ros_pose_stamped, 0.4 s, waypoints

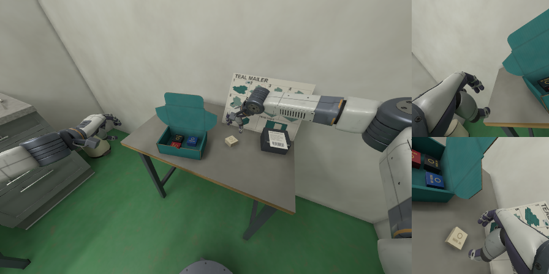R 672 -151 908, 9 -15 -98, 85 52 0, 67, tips 15 6 125, 24 88 126, 6 88 125, -10 40 66, -22 39 60. L 568 370 973, 55 -12 -82, -83 1 -56, 43, tips 15 -18 125, 24 -76 126, 6 -76 126, -10 -40 67, -22 -39 59. Base. Head 0 43. Camera 132 0 1341, 73 0 -68, -1 -100 0
right_pose: {position: {x: 0.6718, y: -0.1506, z: 0.9078}, orientation: {x: 0.486, y: 0.870, z: -0.044, w: 0.076}}
right_gripper: {position: 0.0671}
right_thumb: {thumb_x: 0.0147, thumb_y: 0.0059, thumb_z: 0.1247}
right_index: {index_x: 0.0241, index_y: 0.0877, index_z: 0.1255}
right_middle: {middle_x: 0.0065, middle_y: 0.0884, middle_z: 0.1254}
right_ring: {ring_x: -0.0101, ring_y: 0.0403, ring_z: 0.0661}
right_little: {little_x: -0.0217, little_y: 0.0395, little_z: 0.0597}
left_pose: {position: {x: 0.5682, y: 0.3704, z: 0.9731}, orientation: {x: -0.660, y: 0.690, z: -0.247, w: 0.164}}
left_gripper: {position: 0.0435}
left_thumb: {thumb_x: 0.0152, thumb_y: -0.0176, thumb_z: 0.1246}
left_index: {index_x: 0.0236, index_y: -0.0759, index_z: 0.1255}
left_middle: {middle_x: 0.0064, middle_y: -0.0763, middle_z: 0.1256}
left_ring: {ring_x: -0.0101, ring_y: -0.0405, ring_z: 0.0665}
left_little: {little_x: -0.0215, little_y: -0.0387, little_z: 0.0593}
base: {forward: 0.0000, left: 0.0000, turn_left: 0.000}
head: {pan: -0.007, tilt: 0.753}

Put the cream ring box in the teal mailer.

right_pose: {position: {x: 0.6561, y: -0.1382, z: 0.8798}, orientation: {x: 0.485, y: 0.870, z: -0.045, w: 0.075}}
right_gripper: {position: 0.0675}
right_thumb: {thumb_x: 0.0147, thumb_y: 0.0057, thumb_z: 0.1246}
right_index: {index_x: 0.0240, index_y: 0.0879, index_z: 0.1255}
right_middle: {middle_x: 0.0065, middle_y: 0.0878, middle_z: 0.1254}
right_ring: {ring_x: -0.0101, ring_y: 0.0402, ring_z: 0.0655}
right_little: {little_x: -0.0213, little_y: 0.0395, little_z: 0.0591}
left_pose: {position: {x: 0.5684, y: 0.3705, z: 0.9726}, orientation: {x: -0.660, y: 0.690, z: -0.247, w: 0.164}}
left_gripper: {position: 0.0434}
left_thumb: {thumb_x: 0.0151, thumb_y: -0.0177, thumb_z: 0.1246}
left_index: {index_x: 0.0235, index_y: -0.0760, index_z: 0.1255}
left_middle: {middle_x: 0.0062, middle_y: -0.0770, middle_z: 0.1261}
left_ring: {ring_x: -0.0102, ring_y: -0.0407, ring_z: 0.0665}
left_little: {little_x: -0.0213, little_y: -0.0386, little_z: 0.0593}
base: {forward: -0.0001, left: 0.0001, turn_left: 0.000}
